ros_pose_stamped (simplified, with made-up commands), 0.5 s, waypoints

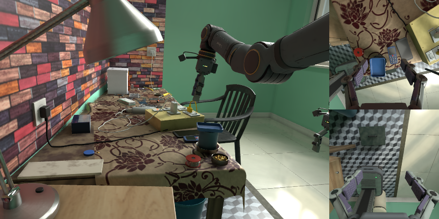R 532 -216 25, 0 0 -100, 0 -100 0, 106. L 672 296 207, 4 17 -98, 97 -26 0, 86. Camera -125 574 381, 94 -19 -27, -18 -98 5
right_pose: {position: {x: 0.5316, y: -0.2162, z: 0.0248}, orientation: {x: 1.000, y: 0.000, z: -0.001, w: 0.001}}
right_gripper: {position: 0.1059}
left_pose: {position: {x: 0.6720, y: 0.2961, z: 0.2074}, orientation: {x: -0.789, y: -0.607, z: -0.070, w: 0.056}}
left_gripper: {position: 0.0863}

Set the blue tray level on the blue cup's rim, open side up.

finished: true
